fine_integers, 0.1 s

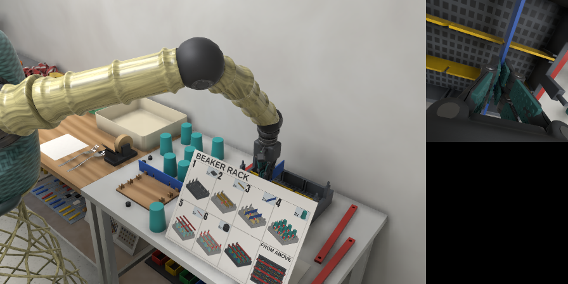R 836 -409 96, 5 1 -100, -24 97 0, 3. Camera -37 -1252 926, 52 69 -50, 80 -59 2
83602,-40932,9639,-3730,30669,103,318

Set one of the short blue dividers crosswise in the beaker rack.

83686,-40903,8013,-3767,30935,132,1
